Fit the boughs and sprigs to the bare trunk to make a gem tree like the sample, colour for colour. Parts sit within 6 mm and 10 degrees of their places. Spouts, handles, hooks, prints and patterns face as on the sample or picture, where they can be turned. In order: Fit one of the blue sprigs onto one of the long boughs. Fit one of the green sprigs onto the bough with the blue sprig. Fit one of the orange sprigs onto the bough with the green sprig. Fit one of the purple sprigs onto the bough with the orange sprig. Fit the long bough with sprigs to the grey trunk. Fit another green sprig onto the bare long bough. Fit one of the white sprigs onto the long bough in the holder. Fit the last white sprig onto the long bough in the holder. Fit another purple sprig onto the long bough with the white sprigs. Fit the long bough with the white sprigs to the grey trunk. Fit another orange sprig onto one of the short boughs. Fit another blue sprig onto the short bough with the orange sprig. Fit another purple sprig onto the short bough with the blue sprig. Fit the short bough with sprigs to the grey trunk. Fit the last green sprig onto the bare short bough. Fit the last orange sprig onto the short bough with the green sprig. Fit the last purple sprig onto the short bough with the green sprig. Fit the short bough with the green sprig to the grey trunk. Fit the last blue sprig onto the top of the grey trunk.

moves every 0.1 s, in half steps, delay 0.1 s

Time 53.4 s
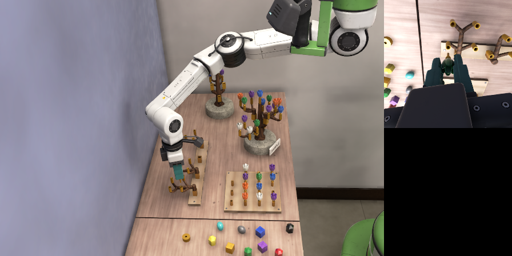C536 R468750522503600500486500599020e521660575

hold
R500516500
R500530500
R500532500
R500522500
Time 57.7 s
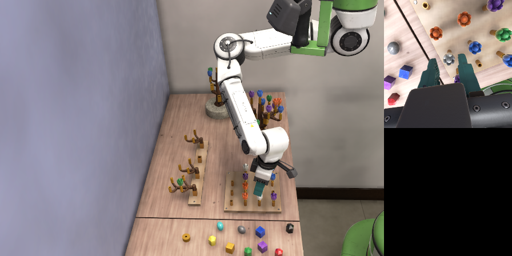C536 R536762509482598508537500593032e520657567

R504548501
R502548500
R498530500
R498514500
hold
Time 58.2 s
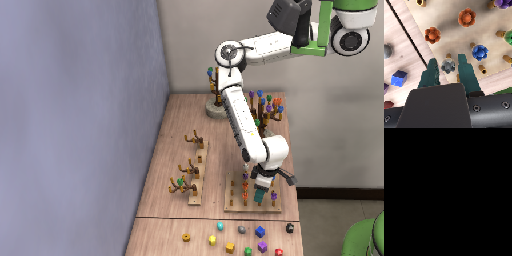C536 R536771509482598508537500593032e521664566

hold
R500498502500500502468
hold
R500500500500500500500
hold
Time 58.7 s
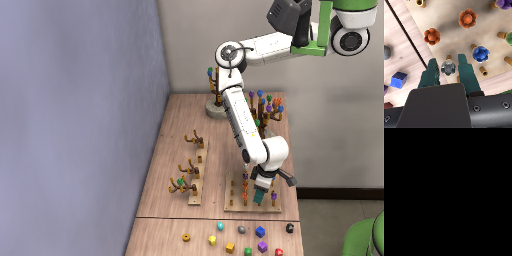C536 R536771509481598507537500593032e521664566

hold
hold
hold
hold
R502494500
R502476500
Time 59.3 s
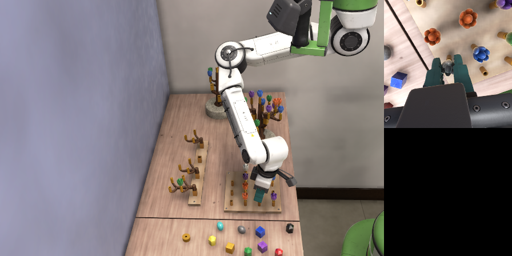C536 R536771509481598507537500593020e521664566

R500454502
R495436507500496500500
R487430518500492500500
R470436540500488498500
R453446560500486498500
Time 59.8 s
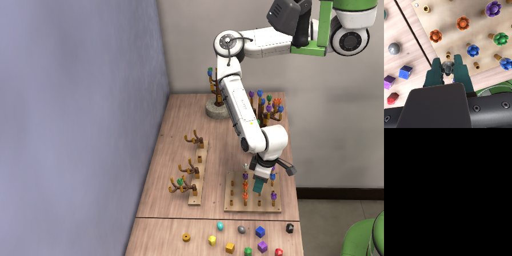C536 R534757512481598506533500594020e520650573

R438458568498486498500
R430466567498484500500
R421474562500484500500
R414480555500484500500
R407484546500484500500
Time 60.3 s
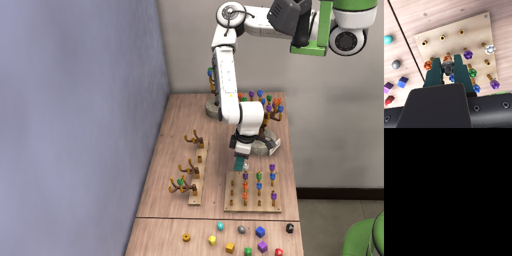C536 R516748529481598503519500598020e525637592

R402488537500484500500
R400492525500484500500
R397496512500484500500
R397498500500484500500
R396500490500482500500
